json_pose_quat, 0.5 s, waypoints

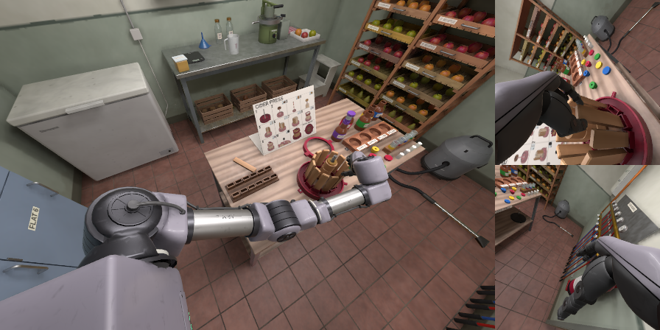R 423 -451 501, 0 0 -100, 100 0 0, 96, tips 15 -12 123, 26 105 124, 5 106 125, -16 106 122, -40 102 103. L 743 247 201, 0 34 -94, -97 -24 -8, 14, tips 14 -25 124, 22 -63 126, 5 -45 63, -12 -43 56, -28 -40 51. Base. Head 65 54. Camera 190 66 789, 24 53 -81, 91 -42 0
{"right": {"position": [0.423, -0.451, 0.501], "rotation": [0.000, -0.707, -0.707, 0.000], "gripper": 0.096, "thumb": [0.015, -0.012, 0.123], "index": [0.026, 0.105, 0.124], "middle": [0.005, 0.106, 0.125], "ring": [-0.016, 0.106, 0.122], "little": [-0.040, 0.102, 0.103]}, "left": {"position": [0.743, 0.247, 0.201], "rotation": [0.137, -0.779, 0.603, 0.107], "gripper": 0.014, "thumb": [0.014, -0.025, 0.124], "index": [0.022, -0.063, 0.126], "middle": [0.005, -0.045, 0.063], "ring": [-0.012, -0.043, 0.056], "little": [-0.028, -0.040, 0.051]}, "base": [0.000, 0.000, 0.000], "head": [1.142, 0.946]}

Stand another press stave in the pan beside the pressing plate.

{"left": {"position": [0.743, 0.245, 0.192], "gripper": 0.000, "thumb": [0.018, -0.038, 0.121], "index": [0.021, -0.050, 0.121], "ring": [-0.012, -0.043, 0.057]}}
